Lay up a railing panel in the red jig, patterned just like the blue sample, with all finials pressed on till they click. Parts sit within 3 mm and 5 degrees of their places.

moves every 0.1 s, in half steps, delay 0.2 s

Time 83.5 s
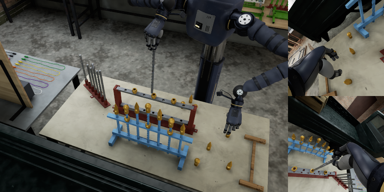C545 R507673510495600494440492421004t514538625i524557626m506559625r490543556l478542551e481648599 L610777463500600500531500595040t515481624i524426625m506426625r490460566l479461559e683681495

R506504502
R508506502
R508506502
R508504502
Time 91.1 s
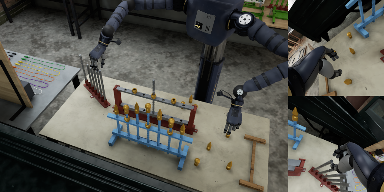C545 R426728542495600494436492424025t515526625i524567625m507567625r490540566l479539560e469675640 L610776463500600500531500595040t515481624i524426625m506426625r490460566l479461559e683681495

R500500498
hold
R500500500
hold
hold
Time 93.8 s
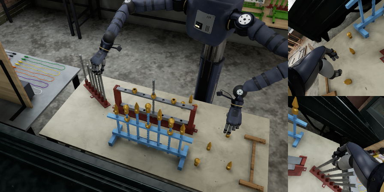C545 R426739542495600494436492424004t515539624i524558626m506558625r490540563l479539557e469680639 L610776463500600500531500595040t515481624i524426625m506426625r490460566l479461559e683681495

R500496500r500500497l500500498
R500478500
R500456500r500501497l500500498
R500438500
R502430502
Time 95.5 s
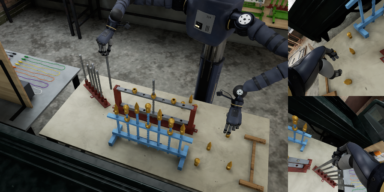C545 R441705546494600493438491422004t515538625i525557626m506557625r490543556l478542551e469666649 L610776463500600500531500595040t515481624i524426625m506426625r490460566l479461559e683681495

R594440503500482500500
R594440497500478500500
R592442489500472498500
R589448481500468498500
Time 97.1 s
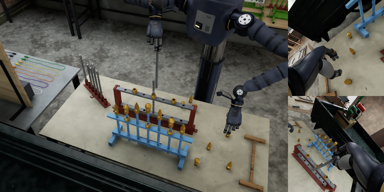C545 R512679517499600492497492400004t515538625i525557626m506557625r490543556l478542551e474652614 L610776463500600500531500595040t515481624i524426625m506426626r490460566l479461559e683681495

R523520467
R515522477
R510522488
R504520496
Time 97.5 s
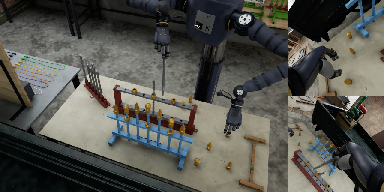C545 R520682506499600492498492400004t515538625i525557626m506557625r490543556l478542551e478652602 L610777463500600501531500595040t515481624i524426625m506426625r490460566l479461559e683681495

R502512500
hold
hold
hold
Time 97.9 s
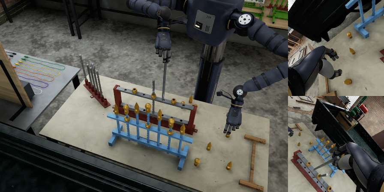C545 R521687504500600491498491400004t515538625i525557626m506557625r490543556l478542551e479654600 L610777463500600500531500595040t515481624i524426625m506426625r490460566l479461559e683681495

hold
hold
R502496504
hold
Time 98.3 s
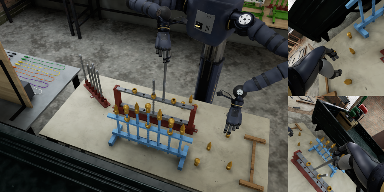C545 R521687504499600491498491400004t515538625i525557626m506557625r490543556l478542551e479654600 L610777463500600500531500595040t515481624i524426625m506426625r490460566l479461559e683681495

R500496502
hold
Rt503514495i497490496
hold
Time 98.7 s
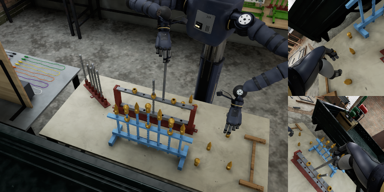C545 R521686505499600491498491400004t515538625i525557626m506557625r490543556l478542551e478654600 L610777463500600500531500595040t515481624i524426625m506426626r490460566l479461559e683681495

hold
hold
hold
hold
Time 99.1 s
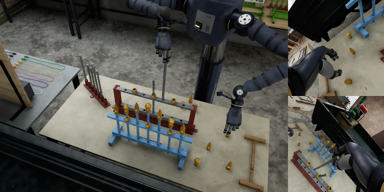C545 R521686505499600491498491400004t515538625i524557626m506557625r490543556l478542551e478654600 L610777463500600500531500595040t515481624i524426625m506426625r490460566l479461559e683681495

hold
hold
hold
hold
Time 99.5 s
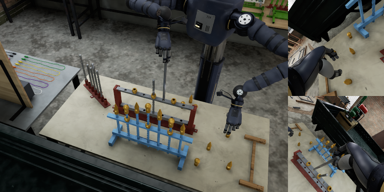C545 R521686505499600491498491400004t515538625i524557626m506557625r490543556l478542551e478654600 L610777463500600500531500595040t515481624i524426625m506426625r490460566l479461559e683681495

hold
hold
hold
hold
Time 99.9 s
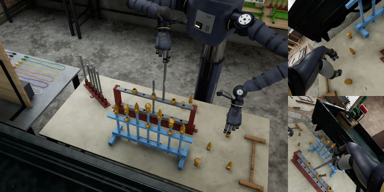C545 R521686505499600491498491400004t515538625i524557626m506557625r490543556l478542551e478654600 L610777463500600500531500595040t515481624i524426625m506426626r490460566l479461559e683681495

R500500502
R502502504
R502504506
R500504506
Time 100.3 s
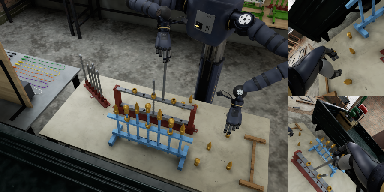C545 R521687505499600491498491400004t515538625i524557626m506557625r490543556l478542551e478654600 L610777463500600500531500595040t515481624i524426625m506426626r490460566l479461559e683681495

R500504506
R502504506
R502504504
R500504504
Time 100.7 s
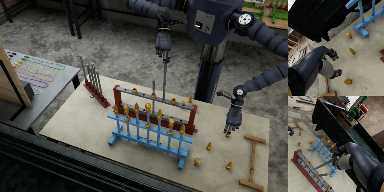C545 R522688506499600491498491400004t515538625i524557626m506557625r490543556l478542551e478654601 L610777463500600500531500595040t515481624i524426625m506426625r490460566l479461559e683681495

R500508502
R500512502
R502508502
hold
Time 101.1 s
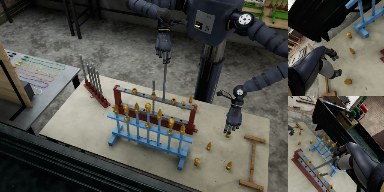C545 R522690506500600491498491400004t515538625i524557626m506557625r490543556l478542551e478655601 L610777463500600500531500595040t515481624i524426625m506426625r490460566l479461559e683681495

hold
R500516498
R498534496
R498546496
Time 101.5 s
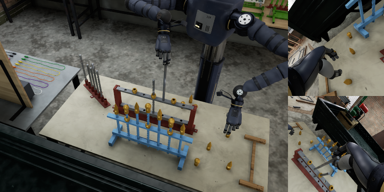C545 R522691506499600491498491400004t515538625i524557626m506557625r490543556l478542551e477656601 L610777463500600500531500595040t515481624i524426625m506426625r490460566l479461559e683681495

R498550498
R500566500
R500580502
R500588502
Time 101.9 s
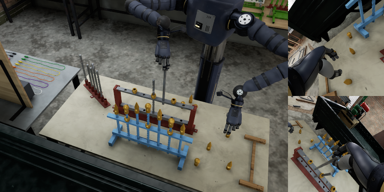C545 R521701505500600491498491400004t515538625i524557626m506557625r490543556l478542551e477661601 L610777463500600500531500595040t515481624i524426625m506426626r490460566l479461559e683681495

R500584500
R502564500
R502546502
R500536502
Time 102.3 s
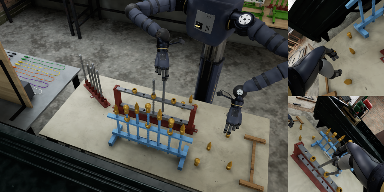C545 R521719505500600491498491400004t515538625i524557626m506557625r490543556l478542551e476671601 L610777463500600500531500595040t515481624i524426625m506426626r490460566l479461559e683681495

R500536502
R500544502
R500548500
R500540502
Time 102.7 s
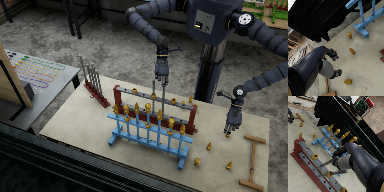C545 R521729505500600491498491400004t515538625i524557626m506557625r490543556l478542551e477676601 L610776463500600500531500595040t515481624i524426625m506426626r490460566l479461559e683681495

R502526502
hold
R500500500
hold
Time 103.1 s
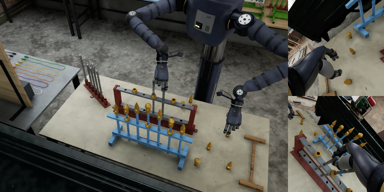C545 R521738505500600491498491400004t515538625i524557626m506557625r490543556l478542551e477681601 L610777463500600501531500595040t515481624i524426625m506426625r490460566l479461559e683681495

hold
R500500502t501511496i498492497m500495497
Rt500504499i499497499m500498499
Rt500499500i500501500m500501500
Rt500498500i500502500m500503500
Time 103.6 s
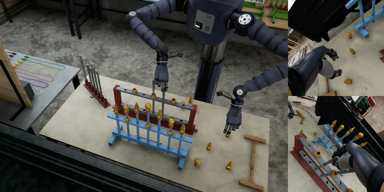C545 R521738505500600491498491400004t515538625i524557626m506557625r490543556l478542551e477682601 L610777463500600500531500595040t515481624i524426625m506426625r490460566l479461559e683681495

Rt500497500i500503500m500504500
Rt500496500i500504500m500505500
Rt500493499i500506499m500506500r500498504l500499504
Rt500495499i500504499m500503500l500499503
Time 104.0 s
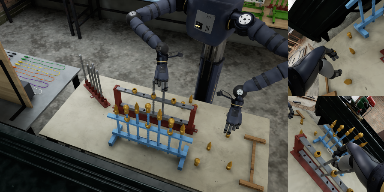C545 R522738505500600491498491400010t515534625i524560626m506560625r490543556l478542551e477682601 L610776463500600500531500595040t515481624i524426625m506426625r490460566l479461559e683681495

Ri500502500r500498507l501498506
Rl500499503
Rr500500504
Rr500500502l500500502
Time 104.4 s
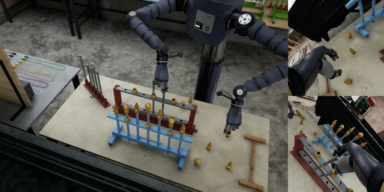C545 R521738505500600491498491400020t514529624i524565625m506564625r490541562l478540556e477682601 L610776463500600500531500595040t515481624i524426625m506426626r490460566l479461559e683681495

Rr500500502
hold
Rr500500502l501500502
R500496500r500499501
R500472500r500499501
R498446500t500497501i500503500m500503501
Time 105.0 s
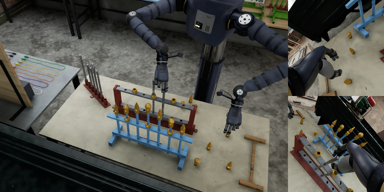C545 R521738505500600491498491400020t515529624i524565626m506564625r490541565l479539559e477682601 L610776463500600500531500595040t515481624i524426625m506426625r490460566l479461559e683681495

R494438502500502500500
R484446507502504500500m500503500
R455452516500514500500
R425452527500522500500
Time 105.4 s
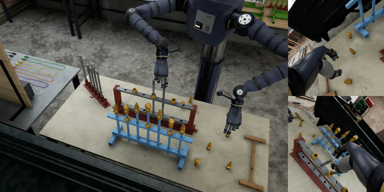C545 R521728506499600491497491400025t514527625i524567626m506567626r490540566l479539559e477677601 L610777463500600500531500595040t515481624i524426625m506426625r490460566l479461559e683681495

R407456535500526500500
R401460537500528500500
R401470539500526500500
R399476541500524500500
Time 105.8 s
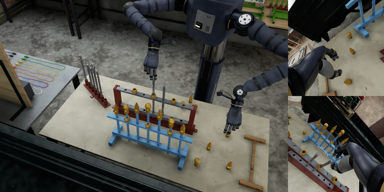C545 R504718512498600491481491402026t514526625i524568626m506567625r490540566l479539559e473671610 L610777463500600500531500595040t515481624i524426625m506426626r490460566l479461559e683681495

R399484543502520500500e488486560
R400490547502518500500e490488562 Le496496496
R400498551500516500500
R402506553500514500500
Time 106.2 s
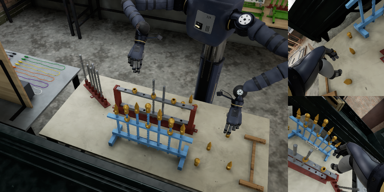C545 R483713521497600492464492407026t514526625i524568626m506567625r490540566l479539559e469668624 L610777463500600500531500595040t515481624i524426625m506426625r490460566l479461559e683681495

R402512555500512500500
R404514555500510500500
R404516553500512500500
R404518553500514502500
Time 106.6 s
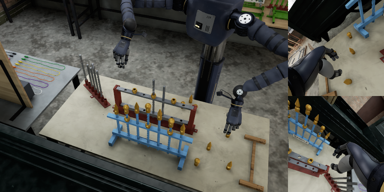C545 R462715533496600492455492411026t514526625i524568626m506567625r490540566l479539559e468669637 L610776463500600500531500595040t515481624i524426625m506426625r490460566l479461559e683680494

R404520553500516502500
R404520553500518500500
R404520551500520500500e503498524
R404522549500522500500
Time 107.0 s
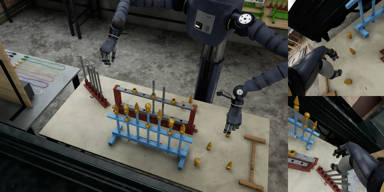C545 R441719544495600493446491416026t514526625i524568626m506567625r490540566l479539559e469671647 L610776463500600500531500595040t515481624i524426625m506426625r490460566l479461559e683680494

R404524547500524502500
R407528545500524502500
R429528534500520500500
R455528524500512500500
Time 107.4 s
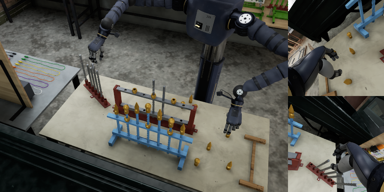C545 R420724555494600494433491426026t514526625i524568626m506567625r490540566l479539559e470671651 L610776463500600500531500595040t515481624i524426625m506426625r490460566l479461559e682680494

R478518511500506502500
hold
hold
hold
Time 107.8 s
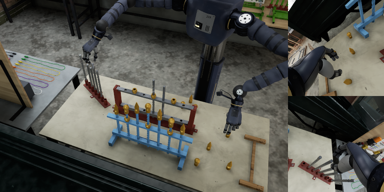C545 R412729559494600494427491432026t514526625i524568626m506567625r490540566l479539559e470674650 L610776463500600500531500595040t515481624i524426625m506426626r490460566l479461559e682680494

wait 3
R500500500
hold
hold
R500528498
R500552498
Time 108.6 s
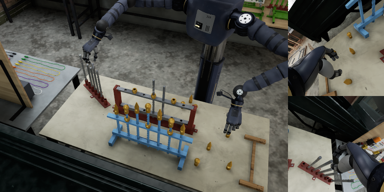C545 R412728559493600494427491432026t514526625i524568626m506567625r490540566l479539559e470674650 L610776463500600500531500595040t515481624i524426625m506426625r490460566l479461559e682680494

R500554500
R500538500
R500520500
hold
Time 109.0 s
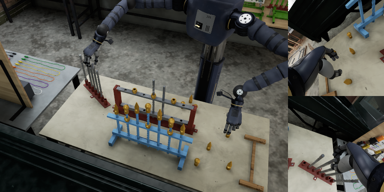C545 R412737559494600494427491432026t514526625i524568626m506567625r490540566l479539559e470676649 L610776463500600500531500595040t515481624i524426625m506426625r490460566l479461559e682680494

hold
Rt501506500i500495500m500496500
Rt501507500i500494500m500495500
Rt501507500i500494500m500495500
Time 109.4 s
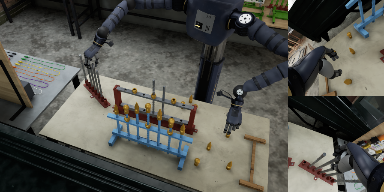C545 R412739559493600494427491432026t514526625i524568626m506567625r490540566l479539559e470677648 L610776463500600500531500595040t515481624i524426625m506426625r490460566l479461559e682680494

Rt500506500i500494500m500495500
Rt500506500i500494500m500495500
Rt500506500i500494500m500495500
Ri499493500m500495500
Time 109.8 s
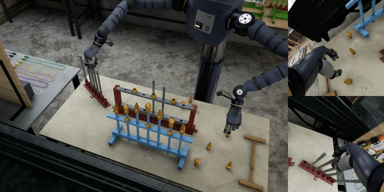C545 R412739559493600494427491432013t515534625i524561626m506562625r490540566l479539559e470677648 L610776463500600500531500595040t515481624i524426625m506426625r490460566l479461559e682680494

Rt500504498i499497499m500499499
Rt501510496i498495498m500497498r500500499l500500499
Rt501516494i498494497m500495497r500500497l500500497
Rt502517494i498492497m500494497
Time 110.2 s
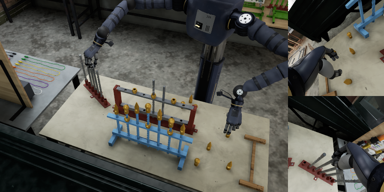C545 R412739559493600494427491432006t515535626i524557627m506558626r490540566l479539559e470677648 L610776463500600500531500595040t515481624i524426625m506426626r490460566l479461559e682680494

Rr500500497
Rt502515495r500500497l501501498
Rl501501498
Rr500500497l501501498
R500496500r500500497l500500498
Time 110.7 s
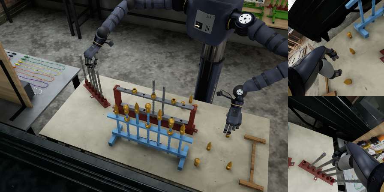C545 R412739559493600494427491432005t515537624i524557626m507558625r490540562l479540556e470677648 L610776463500600500531500595040t515481624i524426625m506426625r490460566l479461559e682680494

R500478500
R500456500r500501497l500500498
R500436500500500500500
R502428500
R504434500r500501499l500501499
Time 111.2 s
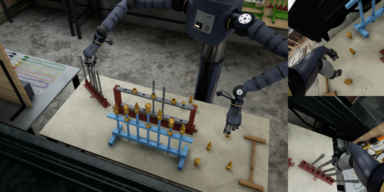C545 R411735559494600494427491432005t515537624i524557626m507558625r490540558l479540553e470676649 L610777463500600500531500595040t515481624i524426625m506426626r490460566l479461559e682680494

R504446500
R508452500
R514450500r499501499l500501499
R526446499
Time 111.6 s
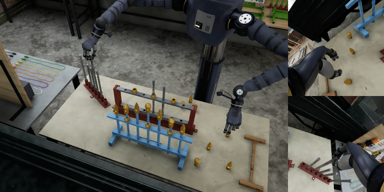C545 R412722559493600494427491432005t515537624i524557626m507558625r490541557l478541552e469672650 L610776463500600500531500595040t515481624i524426625m506426625r490460566l479461559e682680494

R538444499
R556444494
R570448492e505476516
R580450491
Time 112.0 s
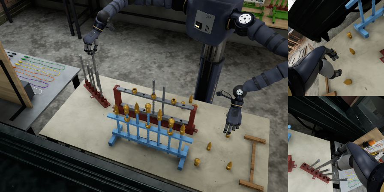C545 R417712559493600494427491432005t515537624i524557626m507558625r490542556l478542551e470669652 L610776463500600500531500595040t515481624i524426625m506426625r490460566l479461559e682680494

R588450489
R593452483
R597456479
R597458475
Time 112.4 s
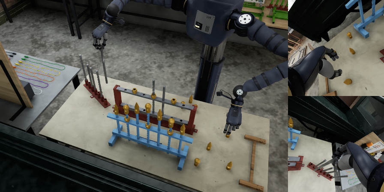C545 R433701557493600494427491432005t515537624i524557626m507558625r490542556l478542551e471665655 L610776463500600500531500595040t515481624i524426625m506426625r490460566l479461559e683680495

R597458469
R595462463
R593464457
R588468451
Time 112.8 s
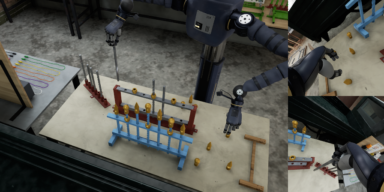C545 R454693551493600494427491432005t515537624i524557626m507558625r490542556l478542551e470661651 L610776463500600500531500595040t515481624i524426625m506426626r490460566l479461559e683680494

R584474443e501470424
R580480435e507468416
R574484431e513472410
R564492432e517480411
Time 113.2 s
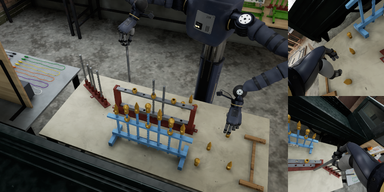C545 R472687541493600494427491432005t515537624i524557626m507558625r490542556l478542551e470655637 L610776463500600500531500595040t515481624i524426625m506426625r490460566l479461559e683680494

R556494432e519484419
R544498440
R534498451
R525498465
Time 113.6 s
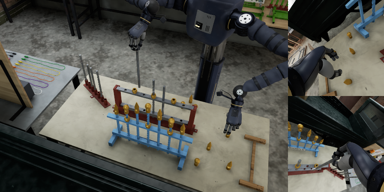C545 R486685525493600495427492432005t515537624i524557626m507558625r490542556l478542551e473651618 L610777463500600500531500595040t515481624i524426625m506426626r490460566l479461559e682680494

R517498475
R510502488
R504508494
hold
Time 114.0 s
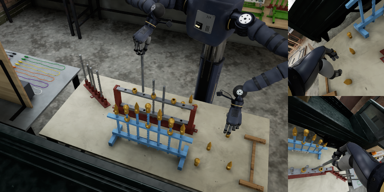C545 R492685517493600495427492432005t515537624i524557626m507558625r490542556l478542551e476650608 L610777463500600500531500595040t515481624i524426625m506426626r490460566l479461559e682680494

hold
hold
R502498502
hold
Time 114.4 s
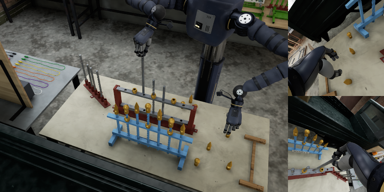C545 R492687516493600494427491432005t515537624i524557626m507558625r490542556l478542551e476650607 L610777463500600500531500595040t515481624i524426625m506426625r490460566l479461559e682680494

hold
hold
hold
hold
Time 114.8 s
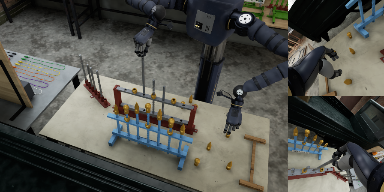C545 R492687516493600494427491432005t515537624i524557626m507558625r490542556l478542551e476650607 L610777463500600500531500595040t515481624i524426625m506426626r490460566l479461559e682680494

hold
hold
R502496502
hold
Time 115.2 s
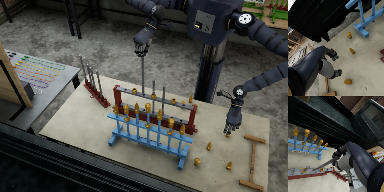C545 R492687516493600494427491432005t515537624i524557626m507558625r490542556l478542551e476650607 L610777463500600500531500595040t515481624i524426625m506426625r490460566l479461559e682680494

hold
hold
R502500502
R502504502
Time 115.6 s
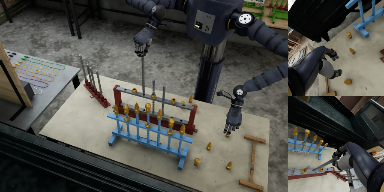C545 R493687516493600494427491432005t515537624i524557626m507558625r490542556l478542551e476650607 L610777463500600500531500595040t515481624i524426625m506426625r490460566l479461559e682680494

R502506502
R502506502
R504508502
R504508502t503514495i499491496r500501500
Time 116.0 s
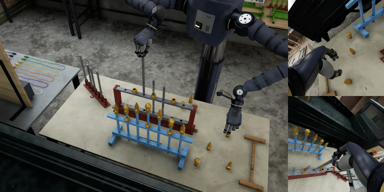C545 R493688516493600494427491432005t515537624i524557626m507558625r490542556l478542551e476651607 L610777463500600500531500595040t515481624i524426625m506426626r490460566l479461559e682680494

R502510502
R502512502
R500510502i498493497
R500502502
